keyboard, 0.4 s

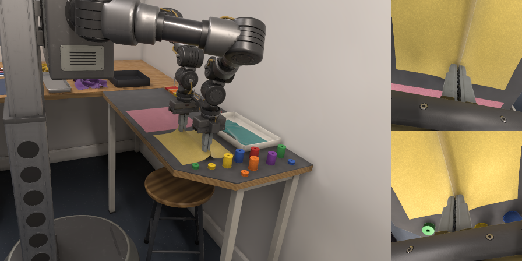R 90 531 1079, 0 100 0, 87 0 50, 2. L -1 532 1238, 1 100 0, -87 0 -49, 2. Base. Camera 563, 4 40 92, 100 -10 0

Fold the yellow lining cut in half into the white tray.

R> r51 x2 L> r51 x2
